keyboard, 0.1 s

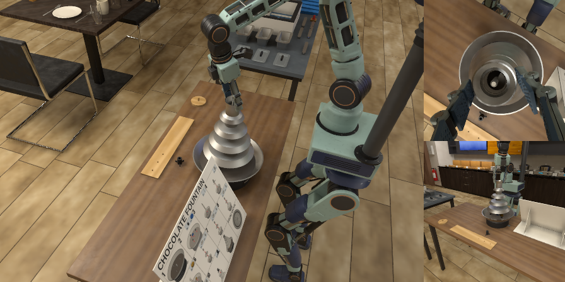R 98 691 930, 26 96 13, 44 0 -90, 64. Base. Camera 1777, 3 69 72, 100 -4 0

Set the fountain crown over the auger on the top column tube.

> z6
